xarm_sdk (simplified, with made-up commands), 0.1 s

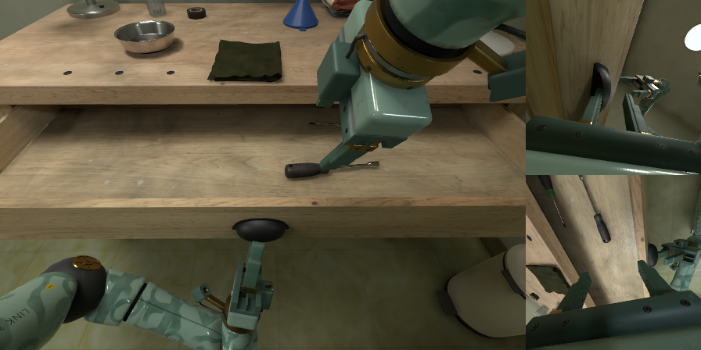R 485 -82 956, 39 14 -91, -92 1 -40, 77. L 418 9 765, 60 -21 77, -79 0 62, 33. Base. Head 0 50. Camera 256 0 1140, 64 0 -77, 0 -100 0
right.set_servo_cartesian([484.8, -82.3, 955.7, -156.4, 7.5, -87.5])
right.set_gripper_position(595)
left.set_servo_cartesian([418.0, 9.4, 765.4, 38.8, -9.6, 82.3])
left.set_gripper_position(256)
base.move(0.0, 0.0, 0.0)
head.move(0.0, 50.0)

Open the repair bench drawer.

right.set_servo_cartesian([484.1, -82.6, 956.1, -156.4, 7.5, -87.5])
left.set_servo_cartesian([415.9, 9.5, 766.9, 38.5, -9.5, 82.3])
left.set_gripper_position(248)
base.move(-0.8, -0.2, 0.0)
